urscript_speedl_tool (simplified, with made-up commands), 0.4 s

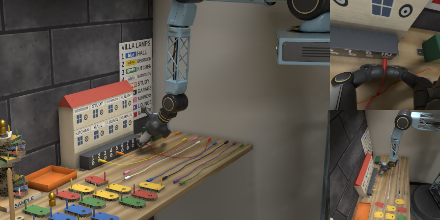R -93 679 2207, -49 76 43, 53 -13 84, 3, tips 0 -15 159, 30 126 155, 0 11 161, -30 126 156. Base. Camera 709, 0 23 97, 100 0 0

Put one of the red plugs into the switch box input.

speedl(in_tool([0.020, 0.001, 0.017, 0.00, 0.00, 0.00]), a=5)
rq_move(255)
set_thumb([0.000, 0.000, 0.000])
set_index([0.000, 0.000, 0.000])
set_middle([0.000, 0.000, 0.000])
set_ring([0.000, 0.000, 0.000])
set_base([-0.001, 0.000, 0.001])
